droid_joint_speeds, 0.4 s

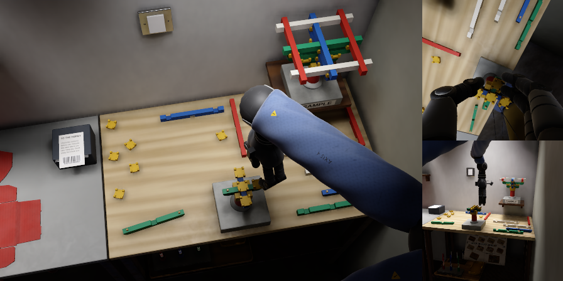R joints 131 37 -129 113 -69 26 -68, 697 -248 197, -4 -3 -100, -68 -73 5, 34, tips 0 -29 176, 15 27 178, -15 28 178. Torso joints 574. Base. Camera 169 -286 1343, 44 15 -88, 30 -95 -1

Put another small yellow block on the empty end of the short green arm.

[-0.11, -0.30, 0.09, -0.34, 0.02, 0.12, 0.21, 0.78, 0.000, 0.000, 0.000, 0.000, 0.000, 0.000, 0.000, 0.000, 0.000, 0.000, 0.000, 0.000, 0.000]
